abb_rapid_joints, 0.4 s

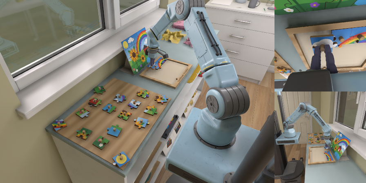R joints 42 51 9 86 -24 50 -48, 532 -353 866, 1 -1 -100, 10 -99 1, 11. Torso joints 530. Base. Camera 72 604 1504, 40 -67 -63, -86 -51 0
MoveAbsJ [42.3,51.0,9.2,86.3,-23.9,50.0,-47.6], vmax, fine, tool0;
g_MoveTo 10.6;
Set_torso [530.0];
Set_base [0.0,0.0,0.0];

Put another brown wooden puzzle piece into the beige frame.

MoveAbsJ [42.3,52.9,9.0,86.1,-23.6,48.1,-47.0], vmax, fine, tool0;
g_MoveTo 6.9;
Set_base [0.0,-0.1,0.0];
